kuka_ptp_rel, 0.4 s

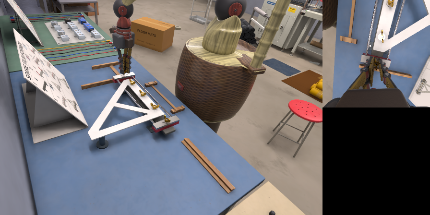R joints 18 9 46 102 1 23 -135, 455 -136 102, 0 1 -100, 90 44 0, 14. Torso joints 318. Base. Camera 682 744 605, -36 -69 -63, -92 38 11

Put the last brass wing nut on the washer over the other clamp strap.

PTP_REL {A1 -0.05, A2 0.56, A3 0.33, A4 -0.27, A5 -1.20, A6 -0.82, A7 18.63}
GRIP(8.4)
